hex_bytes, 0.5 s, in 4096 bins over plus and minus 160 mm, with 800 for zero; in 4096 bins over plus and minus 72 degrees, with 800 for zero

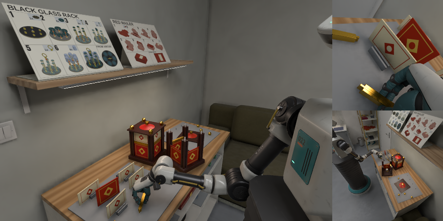R -112 700 698, 0 100 0, -99 0 10, 11, tips 15 33 125, 24 60 126, 6 59 126, -10 40 66, -22 39 60. Base. Camera 724, 0 33 94, 100 0 0

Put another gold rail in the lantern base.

7F67FD7668028017F9FFF8198B47AC7EA7B47D97F67A17D08027FA7D38038057DF800800800
